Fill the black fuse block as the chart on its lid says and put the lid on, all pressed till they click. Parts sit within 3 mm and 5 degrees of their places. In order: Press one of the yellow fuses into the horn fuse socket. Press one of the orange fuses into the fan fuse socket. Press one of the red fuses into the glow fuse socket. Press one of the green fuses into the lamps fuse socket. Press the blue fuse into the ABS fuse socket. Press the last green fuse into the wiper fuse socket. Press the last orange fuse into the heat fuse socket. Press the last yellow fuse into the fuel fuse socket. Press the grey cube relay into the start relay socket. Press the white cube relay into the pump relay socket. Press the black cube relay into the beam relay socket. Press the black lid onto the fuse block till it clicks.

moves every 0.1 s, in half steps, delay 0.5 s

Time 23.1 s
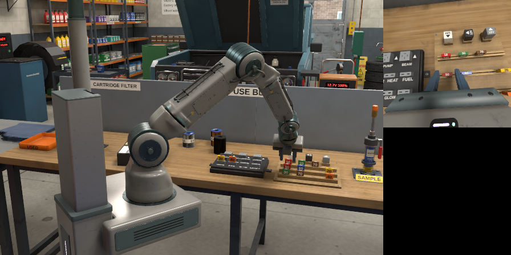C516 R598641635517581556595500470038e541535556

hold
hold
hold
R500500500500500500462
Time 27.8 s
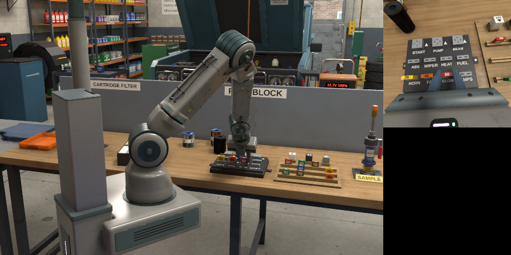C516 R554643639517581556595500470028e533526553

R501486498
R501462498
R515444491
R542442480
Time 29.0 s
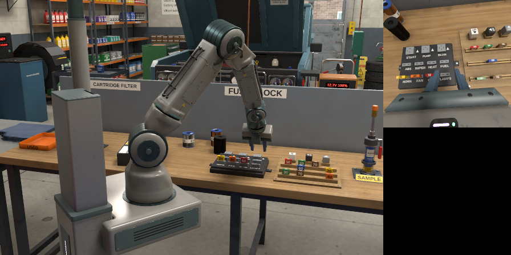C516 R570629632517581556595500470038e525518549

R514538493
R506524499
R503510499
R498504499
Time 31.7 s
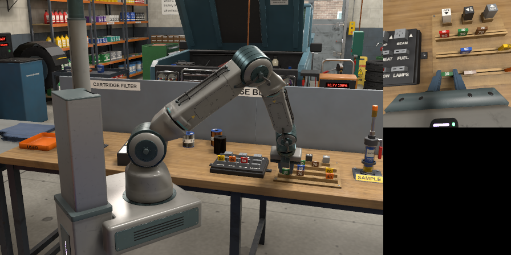C516 R593648621517581556595500470028e544537543

R420454541
R408484549
R405506550
R423520540
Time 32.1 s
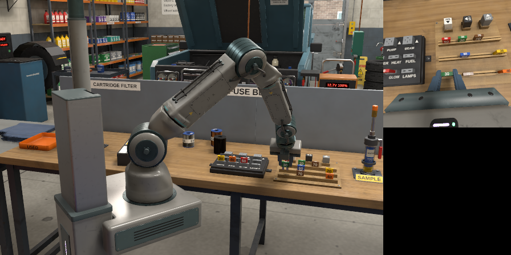C516 R593641622517581556595500470028e540531543

R453534524
R478534512
R493524503
R497510501
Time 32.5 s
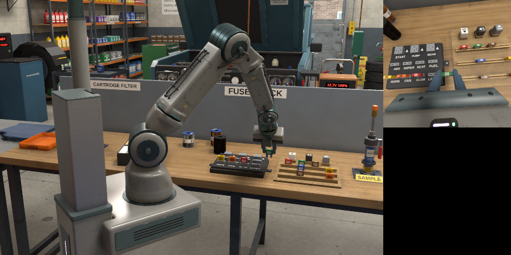C516 R575631631517581556595500470028e529521548

R500504500
R500502500
hold
R500500500
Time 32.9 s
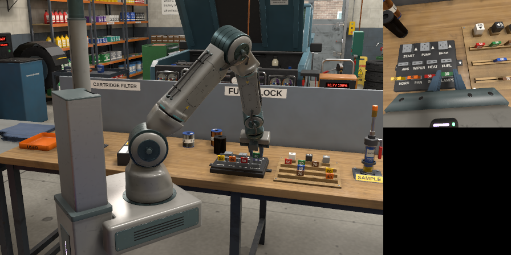C516 R566637635517581555595500470028e530522551

hold
hold
hold
R500504500
R500506500
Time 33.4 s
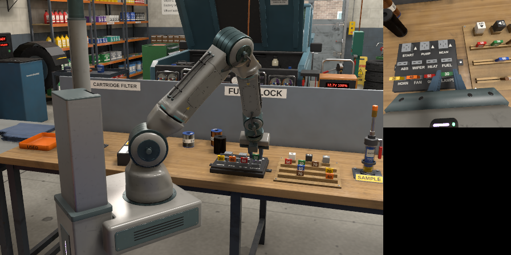C516 R566638636517581556595500470028e531524551

R500510500
R500512500
R500518500
R500522500
R500528500
R499530502
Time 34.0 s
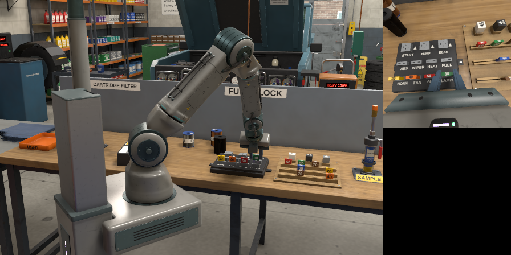C516 R566639636517581556595500470028e532524551

R499528502
hold
R498520499
hold
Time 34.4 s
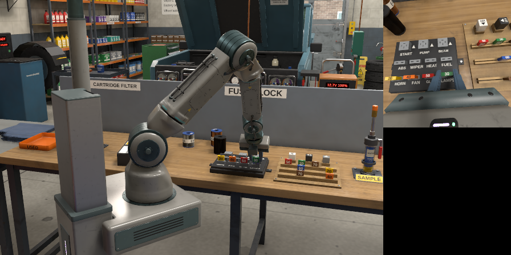C516 R566641636517581556595500470028e535527550

R498518499
R498508499
R498498499
R498496499
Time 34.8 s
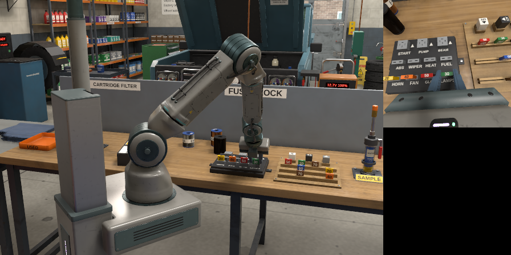C516 R566643636518580557595500470028e537529549

hold
hold
R498496499500500500510
hold
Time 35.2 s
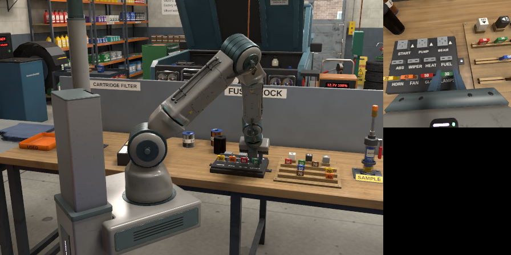C516 R566643636518581557595500470028e537529549

hold
hold
R500486500
R500462500
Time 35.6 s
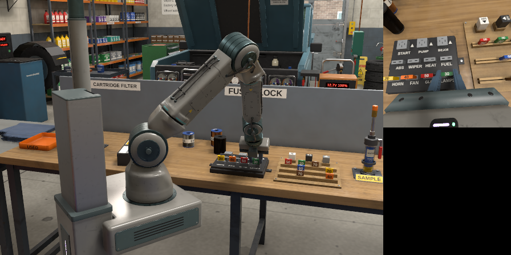C516 R566643636518581555595500470028e535528550

R518444498
R554440495
R586454492e489494505
R605476490502500501500e519518503
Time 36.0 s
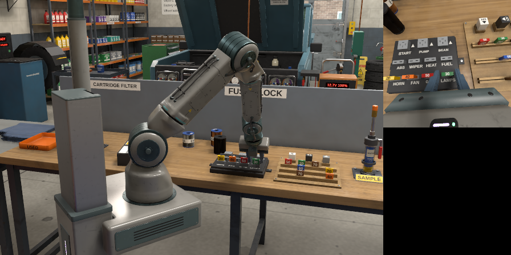C516 R566642636518581555595500470038e535527550

R613498488e538536504
R615504489
R609516491
R603528489501500498500
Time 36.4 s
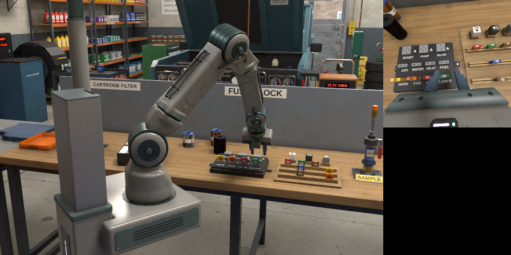C516 R570632635518581556595500470038e528521552

R579540492
R548546496
R520538499
R506524499
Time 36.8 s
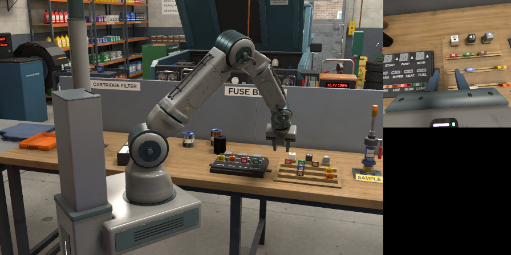C516 R593630633517581556596501470038e534527553

R500512500
R500504500
hold
hold
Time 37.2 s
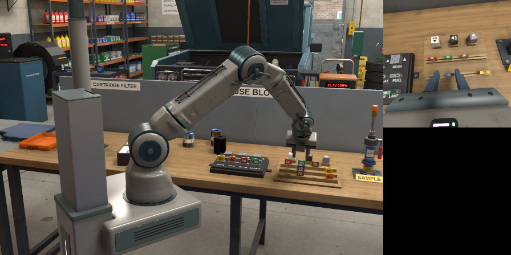C516 R610637632517581557596501471038e543538555

hold
hold
R498514499
R497528501
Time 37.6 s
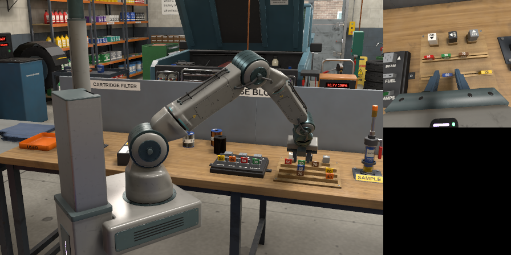C516 R611641632517581557596500470038e545541555

R499534502
R500528500
R500518500
R498510499
hold
R500500500
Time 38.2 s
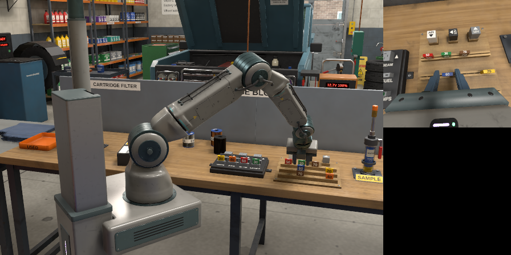C516 R610644632517581557596500470038e546542555

hold
hold
R500500500500500500462
hold
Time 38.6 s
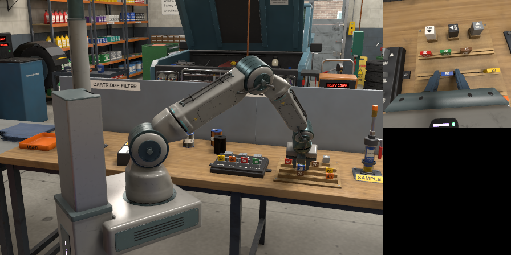C516 R610648632518581557595500470038e548545555

hold
hold
R500496500
R500474500
R496446502
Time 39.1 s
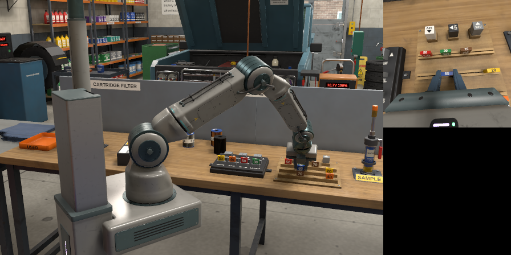C516 R611648632518581557595500470028e548545555

R478424507
R454420515
R426440525
R403468534
R392488537500500500500
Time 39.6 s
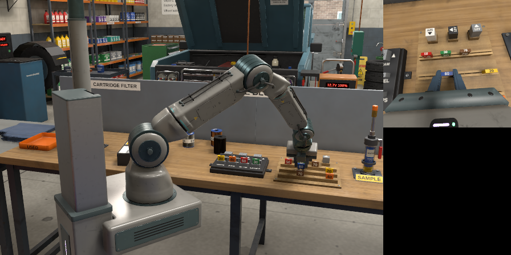C516 R611646632518580557595500470028e547544555

R391496538
R389500537
R391502538
R392500537
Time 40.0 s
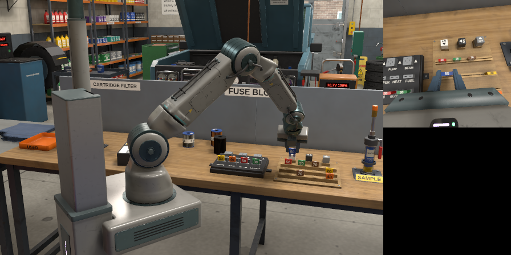C516 R599631636518580557595500470028e538531556

R391498538
R390500536
R392500537
R395508536
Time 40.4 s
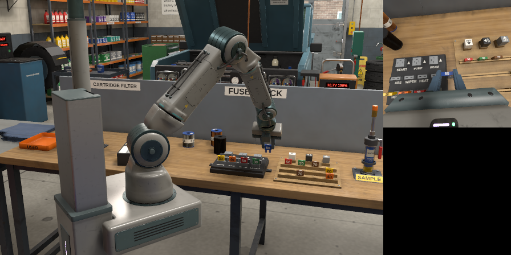C516 R576630644518580557595500470028e528523558

R404516533
R432530523e501512527
R463536512e522522522
R487530506e526520512
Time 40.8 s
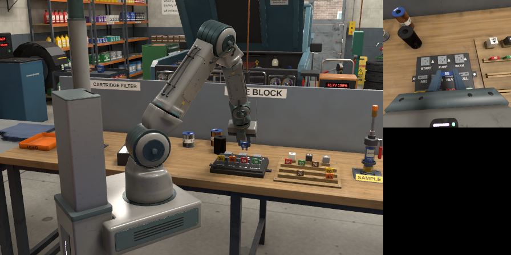C516 R553630651518581557595500470028e520518563

R497518501e518514505
R500508500e509508501
Re502504501
hold
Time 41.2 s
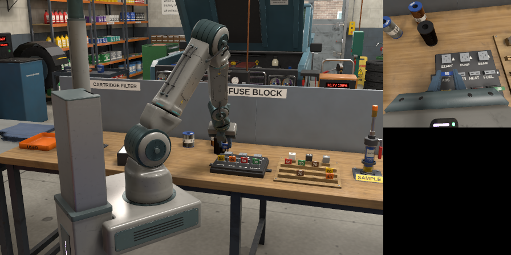C516 R535634657518581556595500470028e515518569

R500500500
hold
hold
R498502499
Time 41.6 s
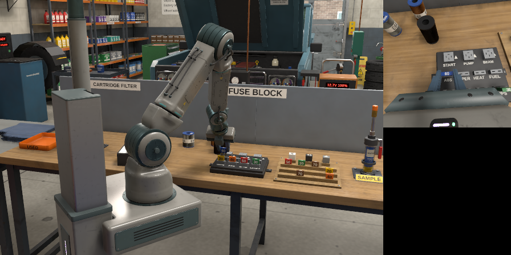C516 R535638657518581556595500470028e519521571

R497506501
R497510501
R500512500
R500516500
R500522500
R500528500500498500500
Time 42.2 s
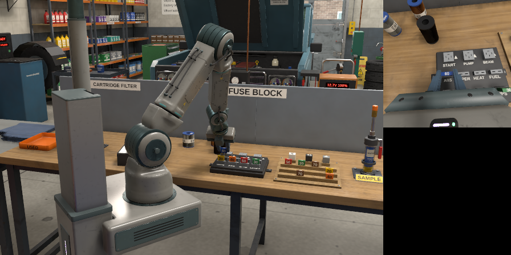C516 R535638657518581556595500470028e519521571

R500530500
R499530502
hold
hold
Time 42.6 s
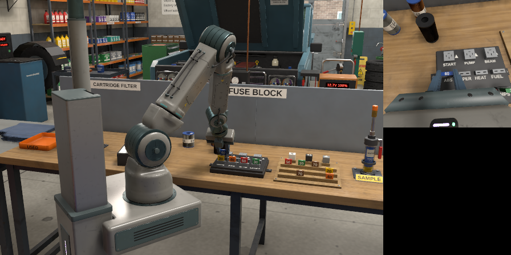C516 R534640657518581557595500470028e521523571

R498510499
R498498499
R498496499
hold
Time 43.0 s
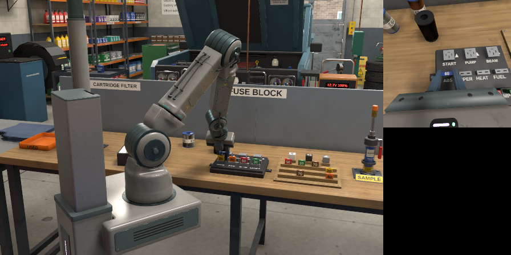C516 R535643658518579558596499471028e525526571

hold
R498496499502500501510
hold
hold
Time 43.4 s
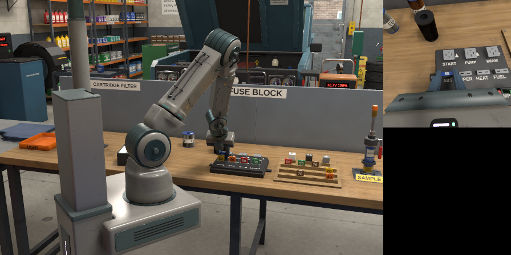C516 R535643658518580557596499470028e524525571

hold
R500484500
R503454499
R527438496
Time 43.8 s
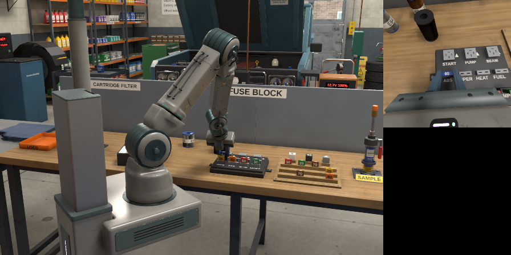C516 R534643658518580557596500470030e524525572

R567442489
R604462484
R622482482
R627496481
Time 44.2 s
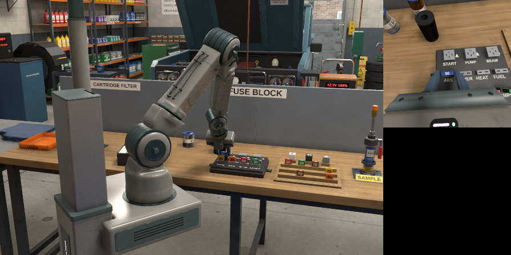C516 R534641658517580557596500471038e523524571

R630500480
R627502481
R626502480e550538497
R626502483e552544498
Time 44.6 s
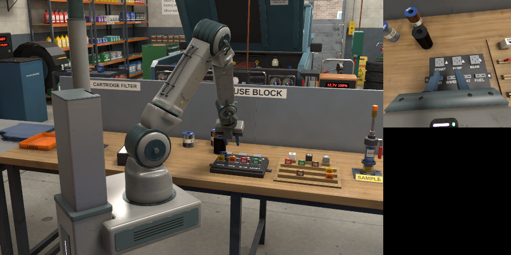C516 R546630656518580557596500471038e517518567

R627504481e552550501
R625514482e553558504
R619526483e557568504
R598538486
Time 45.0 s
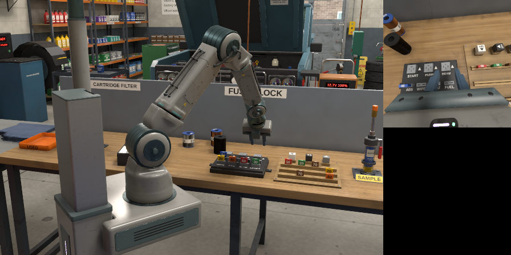C516 R573629652517580557596500471038e525523565

R564546490
R529540495
R508524498
R502510501
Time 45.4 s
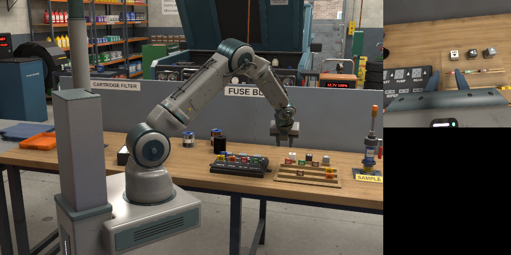C516 R600631648517580557596500471038e536534566

R499504502
hold
hold
hold
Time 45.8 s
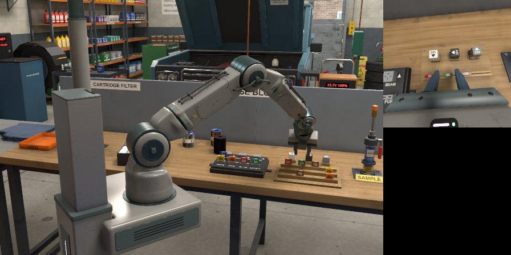C516 R615639646517580557596500471038e545546567

hold
R498514499500502500500
R498528499
R498532499
